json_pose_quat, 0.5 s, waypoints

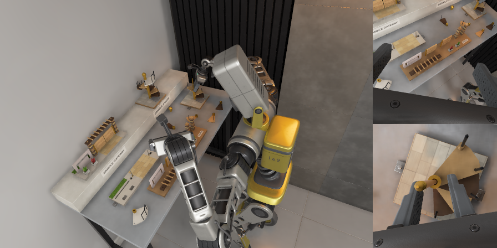R 563 -429 106, 39 22 -89, 50 -87 1, 34. L 250 313 509, 59 -56 -58, -72 -70 -6, 110. Base. Camera -150 780 1153, 41 -59 -70, -88 -46 -12
{"right": {"position": [0.563, -0.429, 0.106], "rotation": [0.057, -0.939, -0.252, -0.225], "gripper": 0.034}, "left": {"position": [0.250, 0.313, 0.509], "rotation": [0.155, 0.812, -0.358, 0.434], "gripper": 0.110}, "base": [0.000, 0.000, 0.000]}

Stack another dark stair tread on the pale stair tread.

{"right": {"position": [0.521, -0.370, 0.156], "rotation": [0.049, -0.950, -0.220, -0.215]}, "left": {"position": [0.250, 0.313, 0.510]}}
